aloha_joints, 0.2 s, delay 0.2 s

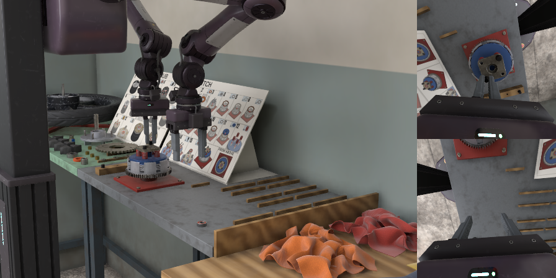R joints 82 36 -121 124 -62 -24 83, 288 -126 131, 0 0 -100, 100 0 0, 66. L joints 89 31 -128 120 -56 -20 -120, 306 124 124, 0 0 -100, -92 39 0, 9. Torso joints 879. Base. Camera -521 -1466 508, 53 82 -21, 84 -54 0
[1.547, 0.545, -2.233, 2.101, -0.972, -0.342, -2.088, 0.08, 1.438, 0.624, -2.108, 2.158, -1.090, -0.425, 1.454, 0.60, 0.879, 0.000, 0.000, 0.000]

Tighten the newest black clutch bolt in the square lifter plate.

[1.551, 0.542, -2.238, 2.100, -0.968, -0.339, -2.483, 0.21, 1.436, 0.623, -2.108, 2.155, -1.088, -0.426, 1.453, 0.60, 0.880, 0.000, 0.000, 0.000]
